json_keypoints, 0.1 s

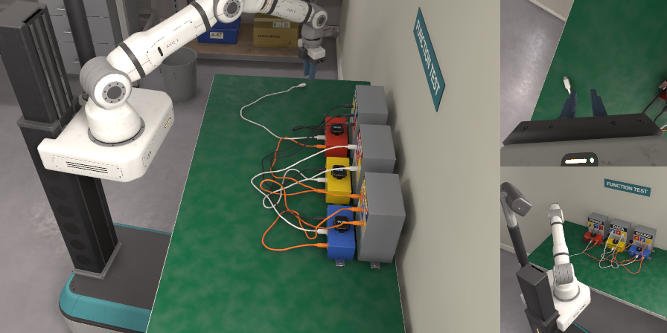R 555 528 78, 0 -1 -100, 64 -77 1, 25. Base. Camera 719 -1058 1090, -17 71 -68, 97 23 0
{"arm": {"points": [554.2, 529.2, 198.1, 540.3, 545.7, 78.0, 569.2, 511.2, 78.3]}, "base": [0.0, 0.0, 0.000]}

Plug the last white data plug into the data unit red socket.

{"arm": {"points": [540.4, 557.2, 184.8, 525.4, 573.9, 64.8, 556.1, 541.0, 64.9]}, "base": [0.2, 0.0, 0.000]}
